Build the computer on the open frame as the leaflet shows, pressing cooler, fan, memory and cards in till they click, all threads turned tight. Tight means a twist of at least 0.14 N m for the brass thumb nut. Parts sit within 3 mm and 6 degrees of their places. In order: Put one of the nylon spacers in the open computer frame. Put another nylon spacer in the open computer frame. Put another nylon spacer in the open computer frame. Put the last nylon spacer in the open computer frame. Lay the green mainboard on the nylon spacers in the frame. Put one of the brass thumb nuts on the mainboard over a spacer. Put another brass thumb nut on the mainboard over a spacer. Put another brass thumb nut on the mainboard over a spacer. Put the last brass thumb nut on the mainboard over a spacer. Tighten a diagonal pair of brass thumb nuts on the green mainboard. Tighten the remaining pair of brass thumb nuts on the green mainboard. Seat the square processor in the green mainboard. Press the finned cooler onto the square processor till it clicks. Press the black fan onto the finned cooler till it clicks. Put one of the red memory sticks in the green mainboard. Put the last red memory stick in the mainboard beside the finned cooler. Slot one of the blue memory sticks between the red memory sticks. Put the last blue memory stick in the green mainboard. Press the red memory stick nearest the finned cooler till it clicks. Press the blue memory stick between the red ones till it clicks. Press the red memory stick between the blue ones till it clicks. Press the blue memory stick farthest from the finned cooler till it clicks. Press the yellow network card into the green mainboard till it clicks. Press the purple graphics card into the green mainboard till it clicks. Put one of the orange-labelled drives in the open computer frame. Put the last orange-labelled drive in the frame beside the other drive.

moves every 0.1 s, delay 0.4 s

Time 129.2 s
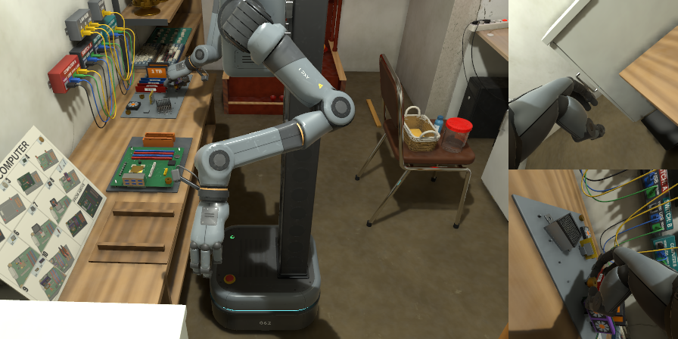C536 R408703676475586544405486472007t516529607i525560609m506545564r487542557e472586694 L470679412500600500508500600040t516482624i526425624m506425624r487460567e545631491

R510500448499486500500
R510500447500485500500
R510500447500485500500
R510500448500486499500
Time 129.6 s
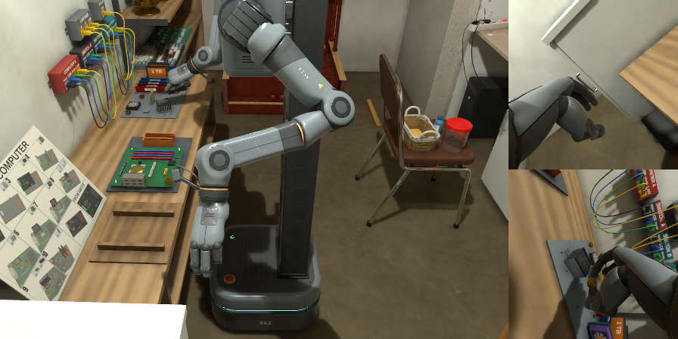C536 R412701657467586539412486455007t516529607i525560609m506545564r487542557e471588694 L470679412500600500508500600040t516482624i526425624m506425624r487460567e545631491

R510500449500486499500e483518492
R509499449499485500500e480518489
R509499449499485500500
R510500448500486499500
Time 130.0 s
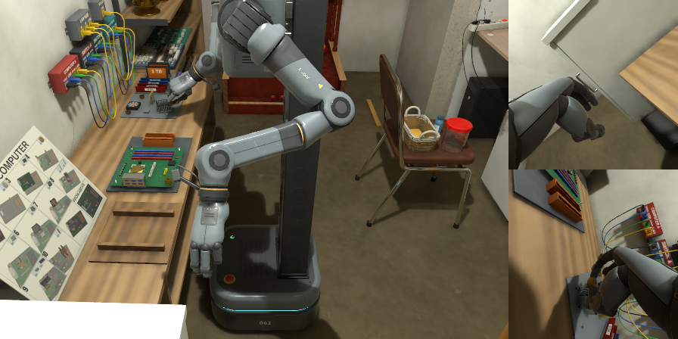C536 R416701634459586531424486437007t516529607i525560609m506545564r487542557e466595692 L470679412500600500508500600040t516482624i526425624m506425624r487460567e545632491

R510500448500486500500
R509499449499486500500e479521481
R509500449499486499500e477519479
R509500448500485499500e476520476
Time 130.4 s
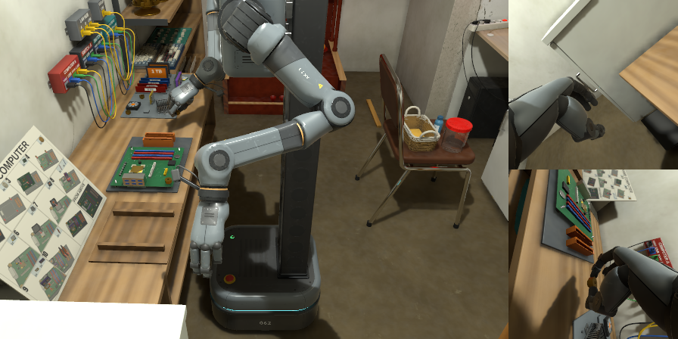C536 R420700611454586521439486422006t516529607i525560609m506545564r487542557e458603688 L470679412501600500508500600040t516482624i526425624m506425624r487460567e545631491

R509501451500486500500e478519475
R508501455500487500500e480517474
R506505466500490500500e486514479
R503509481e494511487
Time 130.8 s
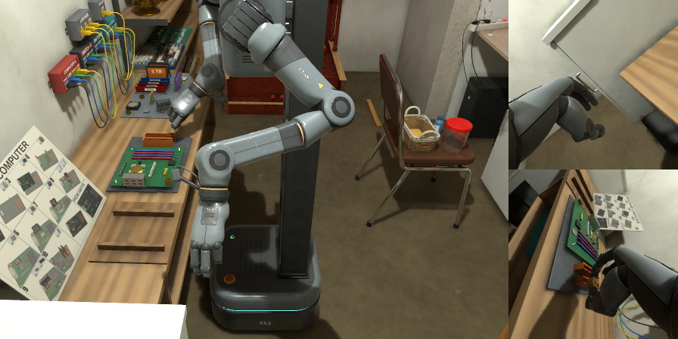C536 R424700588451586511456486411006t516529607i525560609m506545564r487542557e450613680 L470679412500600499508500600040t516482624i526425624m506425624r487460567e545631491

R501509494499498500500e499506494
hold
hold
hold
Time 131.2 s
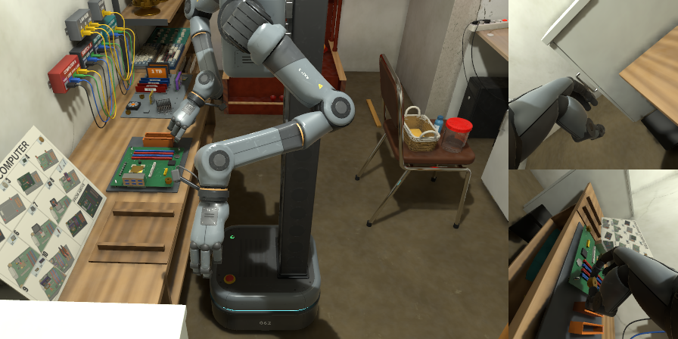C536 R427702569450586502474487404006t516529607i525560609m506545564r487542557e441621669 L470679412500600500508500600040t516482624i526425624m506425624r487460567e545632491

R500500500
hold
hold
R500503500
